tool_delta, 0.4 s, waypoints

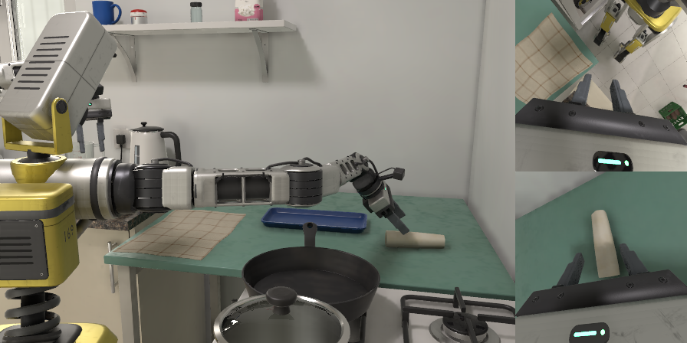R 383 410 1232, 67 74 11, -13 26 -96, 66. L -422 201 1210, 11 97 -23, -91 1 -41, 36. Base. Camera 484, 0 21 98, 100 1 0

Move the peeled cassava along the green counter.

R497501540500498499500 L417503565528540439496 B500500501
